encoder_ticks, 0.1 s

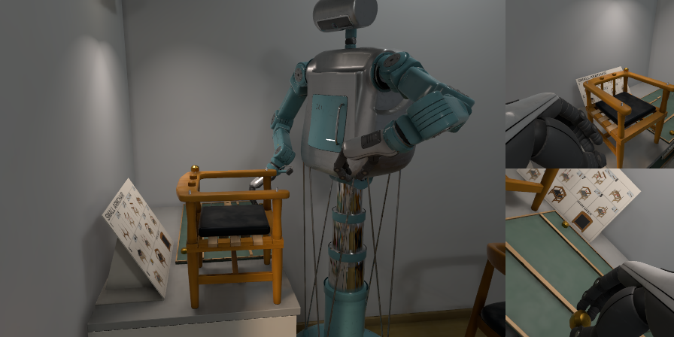R joints -3 50 -59 120 -19 -72 93, 253 -243 878, -1 1 -100, 95 -30 -1, 18, tips 15 27 125, 24 60 125, 7 59 125. L joints 46 64 -24 47 114 -99 -44, 404 493 1174, -29 -53 -80, -83 55 -6, 8, tips 15 -35 124, 24 -58 125, 6 -59 125. Torso joints 490. Base. Camera 996 1182 1387, -44 -87 -22, -89 45 -1
2011,2617,1378,3416,1835,1232,3108,18,15,27,125,24,60,125,7,59,125,2573,2779,1773,2585,3351,916,1551,8,15,-35,124,24,-58,125,6,-59,125,490,0,0,2048

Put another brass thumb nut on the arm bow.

2066,2579,1369,3496,1878,1136,3017,3,16,42,121,23,54,123,6,53,123,2574,2779,1773,2586,3351,915,1553,8,15,-35,124,24,-58,125,6,-59,125,489,0,0,2048
